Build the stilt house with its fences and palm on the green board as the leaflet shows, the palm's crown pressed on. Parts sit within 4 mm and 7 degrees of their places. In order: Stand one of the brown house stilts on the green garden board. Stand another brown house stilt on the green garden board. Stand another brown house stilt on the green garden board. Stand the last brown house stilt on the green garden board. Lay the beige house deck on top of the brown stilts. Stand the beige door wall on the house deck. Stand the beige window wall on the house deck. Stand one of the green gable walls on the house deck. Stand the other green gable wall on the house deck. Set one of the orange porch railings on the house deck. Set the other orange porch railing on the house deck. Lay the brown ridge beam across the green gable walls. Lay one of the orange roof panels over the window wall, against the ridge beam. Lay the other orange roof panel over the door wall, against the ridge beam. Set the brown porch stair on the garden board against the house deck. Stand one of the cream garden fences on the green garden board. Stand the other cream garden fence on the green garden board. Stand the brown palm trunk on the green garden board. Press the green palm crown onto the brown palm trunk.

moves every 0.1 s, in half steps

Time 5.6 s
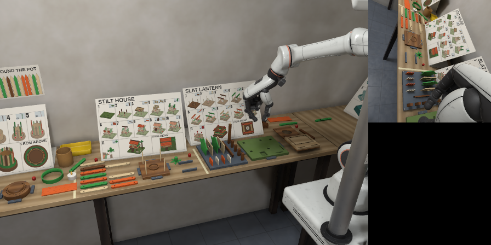C527 R581651549521598503408518533002t522547675i523579675m509562603r486557592l470556583e650550455

R495504503505470504500t500507499i500497499m500500499r500500499l500500499
R493502504505472504500t501510497i501493497m500500496r500501496l500500497
R491502505506472506500t500498501i499506501m500500501r500500501l500500501
R491502508507472508500m500500503
R491500508507472508500m500500503r500500503
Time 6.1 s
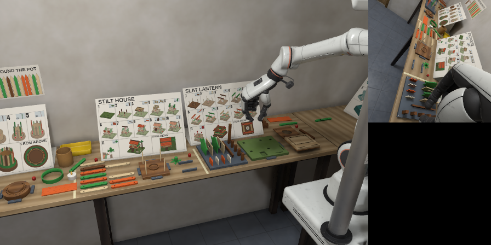C527 R578652551513598513401512507007t521546676i522586677m509562605r486557593l470556584e648550458

R489498509509474508500m500500501r500500501
R488498511510474510500
R489498513512474509500
R487496514512476509500
R487494514512476509500
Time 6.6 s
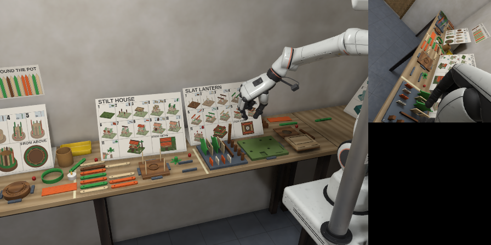C527 R573651555500597526401504484010t521544676i522588678m509562606r486557593l470556585e646550461

R490494515513478511500
R491496512510482510500
R493496508508486507500i500501500m499500500
R497496506505492504500
hold
